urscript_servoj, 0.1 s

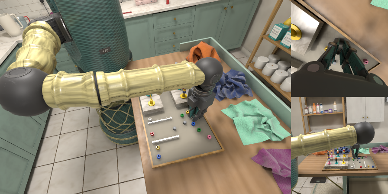R joints 97 5 79 90 96 79 -12, 683 230 849, 0 0 -100, 100 8 0, 14. Torso joints 564. Camera 933 -65 1383, -63 21 -75, 43 90 -11
servoj([1.6862, 0.0948, 1.3734, 1.5674, 1.6831, 1.3859, -0.2012])
rq_move(224)
set_torso([0.564])

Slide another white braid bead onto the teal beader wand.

servoj([1.7109, 0.1077, 1.3876, 1.5957, 1.7026, 1.4006, -0.1795])
rq_move(255)
